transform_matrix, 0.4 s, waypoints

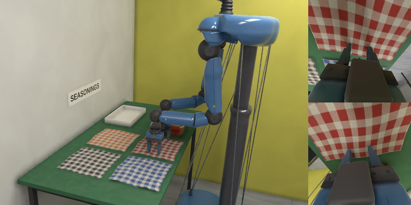R 331 65 822, 0 0 -100, 100 -1 0, 50. L 334 265 822, 0 0 -100, -100 2 0, 49. Base. Camera -78 1690 1614, 27 -91 -31, -95 -30 4
right matrix: 0.013 1.000 0.001 0.331 1.000 -0.013 0.004 0.065 0.004 0.001 -1.000 0.822; gripper: 0.050
left matrix: -0.017 -1.000 0.001 0.334 -1.000 0.017 -0.004 0.265 0.004 -0.001 -1.000 0.822; gripper: 0.049
base: 0.000 0.000 0.000

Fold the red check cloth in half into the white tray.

right matrix: 0.013 1.000 0.002 0.331 1.000 -0.013 0.005 0.065 0.005 0.002 -1.000 0.820
left matrix: -0.017 -1.000 0.001 0.334 -1.000 0.017 -0.003 0.265 0.003 -0.002 -1.000 0.820
